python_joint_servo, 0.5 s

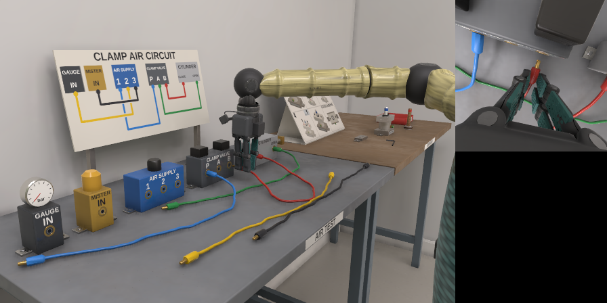R joints 101 47 82 97 96 88 42, 799 -241 54, 5 0 -100, 12 -99 0, 15. Torso joints 519. Camera 52 607 377, 67 -70 -25, -72 -69 0
arm.servo_j([1.768, 0.824, 1.430, 1.685, 1.669, 1.528, 0.734])
arm.gripper.move(0.015)
torso.move(0.519)

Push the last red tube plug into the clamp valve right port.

arm.servo_j([1.764, 0.776, 1.424, 1.597, 1.703, 1.558, 0.692])
arm.gripper.move(0.000)
